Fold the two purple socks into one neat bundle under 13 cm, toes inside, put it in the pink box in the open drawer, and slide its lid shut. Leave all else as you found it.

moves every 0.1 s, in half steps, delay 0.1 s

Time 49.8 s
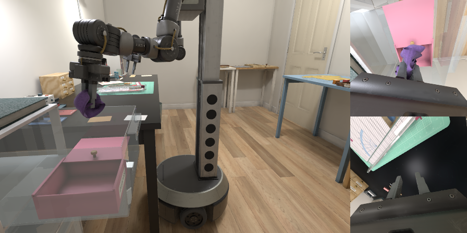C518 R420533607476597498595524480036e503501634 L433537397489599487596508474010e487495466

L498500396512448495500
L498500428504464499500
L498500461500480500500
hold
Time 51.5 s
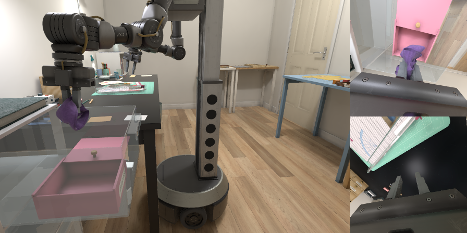C518 R419534607476597498595524480036e503501634 L432538377495599491600506508010e473483447

R502542501e502544501 L502542501e499544502
R500554500e504546499 L500554500e497546503
R498554499e503544499 L500554500e497544503
R500550500e503544499 L500550500e497544501
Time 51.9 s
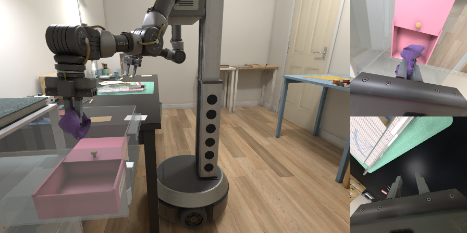C518 R420541607476597498595524480036e503508634 L432546377495599491600506507010e473490447

R499544502e500546500 L500544500e499546502
R499544502e500546500 L500544500e499546502
R500544500e500546500 L500544500e500546500
R500544500e502546501 L500544500e500546500
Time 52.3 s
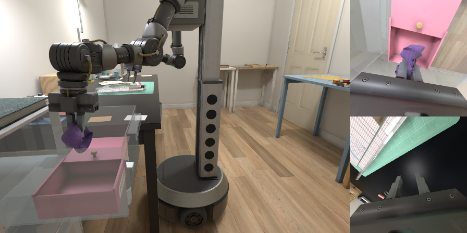C518 R419551607476597498595524480036e504517634 L432556377495599491600506507010e473499448

R500544500e499546502 L500544500e500546500
R500538500e497546503 L500538500e503546499
R500524500e497538503 L500524500e503538499
hold
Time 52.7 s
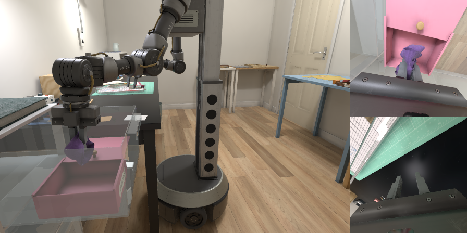C518 R420560607476597498595524480036e503526634 L432564377495599491600506508010e473508447

hold
hold
R502502501
hold
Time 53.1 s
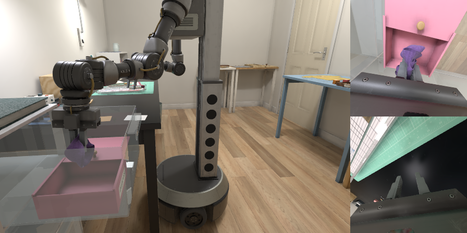C518 R419561607475597498595524480036e503528634 L432565377495599491600506508010e473510447

hold
hold
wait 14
L506522494
L513546487499498502500
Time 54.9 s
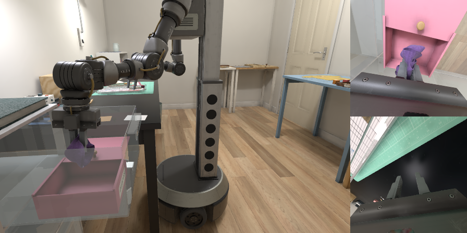C518 R420561607476597498595524480036e503528634 L432566377495599491600506507010e473510447

L515566486
L511572487500498500500
L507576492
L503572497
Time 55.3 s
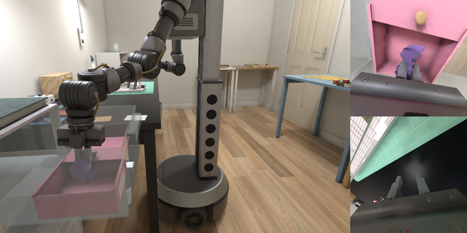C518 R420561607476597498595524480036e503528634 L435579374494600492599506508010e471509446

L502566501
L500554500
L500542500
L500528500499500502540
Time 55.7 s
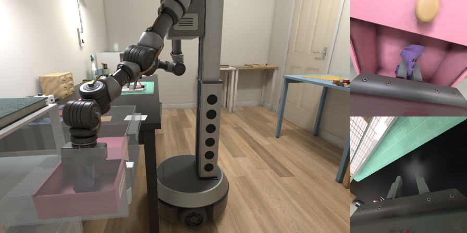C518 R420561607476597498595524480036e503528634 L435592374495599492599506508010e469505442

L500514500499500502540
L500504500500500500540
L500498500500498500540
L500496500500498500539
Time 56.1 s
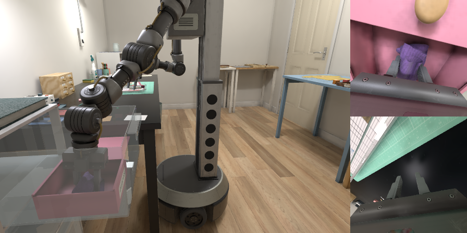C518 R420561607476597498595524480036e503528634 L435594374494599491599507508049e468503439

L502496501500500500500
L500494500
L500494500
L500490500
